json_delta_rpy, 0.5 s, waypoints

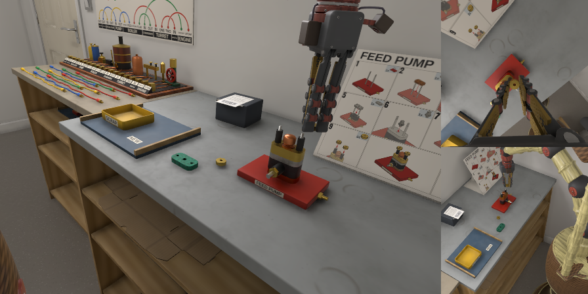R 698 6 1025, 0 -1 -100, -39 -92 1, 22. Camera 312 -327 1194, 45 77 -45, 88 -48 6

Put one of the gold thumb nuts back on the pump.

{"arm": {"position": {"x": 1.1, "y": 17.2, "z": -6.8}, "rotation": {"roll": 0.2, "pitch": 0.0, "yaw": 10.8}, "grip": 0.00}}
